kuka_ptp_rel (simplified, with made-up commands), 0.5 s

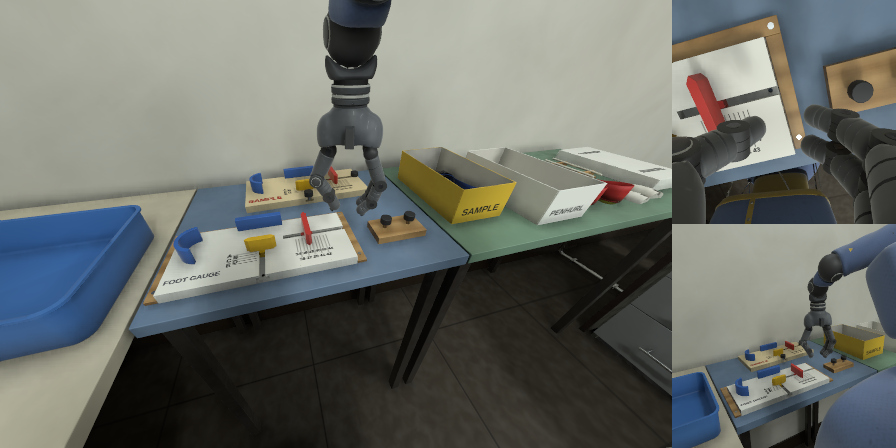R joints 161 23 -131 126 -47 48 -73, 534 -82 102, 0 -1 -100, -16 -99 1, 33, tips 0 -28 176, 15 27 178, -15 27 178. Torso joints 304. Base. Camera 140 -13 336, 80 -9 -59, -11 -99 0

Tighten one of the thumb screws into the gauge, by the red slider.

PTP_REL {A1 -3.06, A2 9.77, A3 0.35, A4 0.85, A5 -11.38, A6 -2.91, A7 -41.08}
GRIP(33.0)
